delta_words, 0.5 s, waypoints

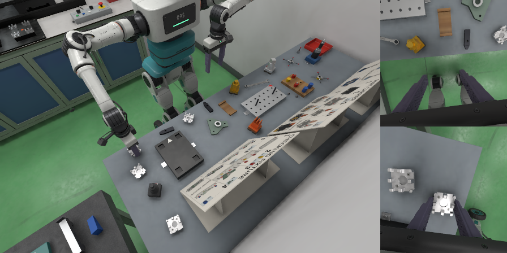R -288 785 394, 0 100 0, -66 0 75, 50. L 110 632 800, 0 100 0, -77 0 -64, 80. Base. Camera 1630, -2 83 55, 100 2 0

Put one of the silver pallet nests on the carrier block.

R right 12 up 35 away 1 cw 1 close 10 L tipaway 0
